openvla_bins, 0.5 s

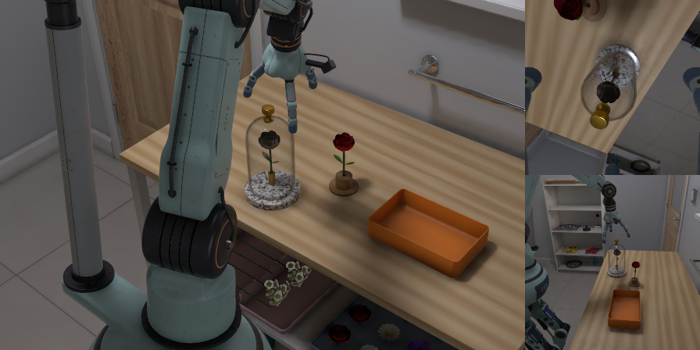R 46 -157 1610, 0 67 74, -76 48 -44, 142, tips 0 -82 147, 71 41 147, -71 41 147. Base. Camera 1134, -5 -79 -61

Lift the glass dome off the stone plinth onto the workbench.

105 124 152 130 122 121 255 128 128 128 128 128 128 128 128 128 128 128 128
